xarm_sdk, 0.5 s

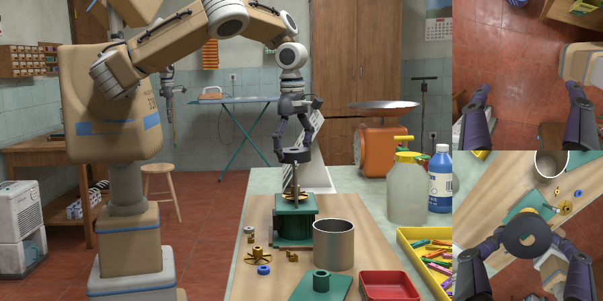R 446 -283 242, 0 0 -100, -86 -51 0, 77, tips 0 -48 146, 0 46 147. L 166 714 232, 0 0 -100, 0 -100 0, 126, tips 0 75 146, 0 -74 147. Base. Camera 117 -1365 470, 14 97 -19, 99 -15 -5
right.set_servo_cartesian([446.4, -283.4, 241.7, -179.8, -0.1, -59.6])
right.set_gripper_position(516)
right.move_thumb(0.0, -47.6, 145.9)
right.move_index(0.0, 45.5, 146.5)
left.set_servo_cartesian([166.1, 713.6, 231.6, 179.9, 0.1, 0.0])
left.set_gripper_position(850)
left.move_thumb(0.0, 74.6, 146.0)
left.move_index(0.0, -74.1, 146.5)
base.move(0.0, 0.0, 0.0)

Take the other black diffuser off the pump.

right.set_servo_cartesian([435.5, -185.7, 260.6, -180.1, -0.1, -59.7])
right.set_gripper_position(417)
right.move_thumb(0.0, -35.9, 145.3)
right.move_index(0.0, 28.2, 144.8)
left.set_servo_cartesian([166.1, 714.3, 231.2, 179.9, 0.1, 0.0])
base.move(0.0, -0.1, 0.0)
